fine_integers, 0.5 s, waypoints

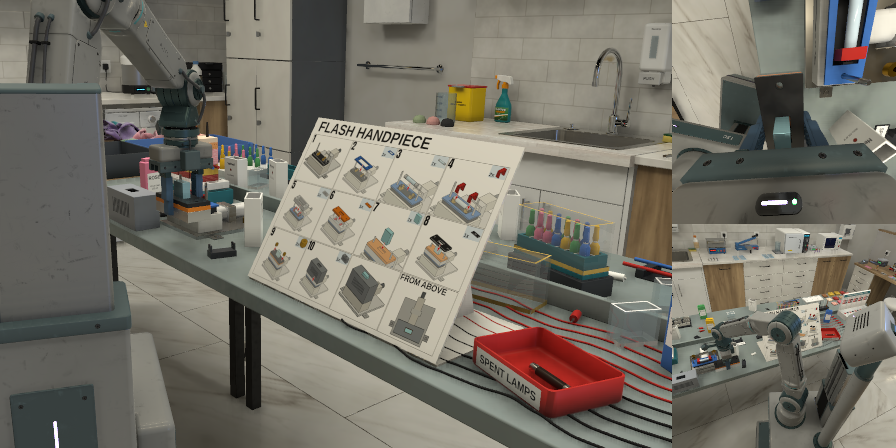R 397 -215 80, 0 1 -100, 35 -94 -1, 48. Base. Camera -893 -51 384, 91 -34 -25, -34 -94 2
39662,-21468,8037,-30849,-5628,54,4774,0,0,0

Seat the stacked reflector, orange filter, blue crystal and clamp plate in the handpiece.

47638,-23378,16071,-30843,-5632,56,3603,-2,-1,-2
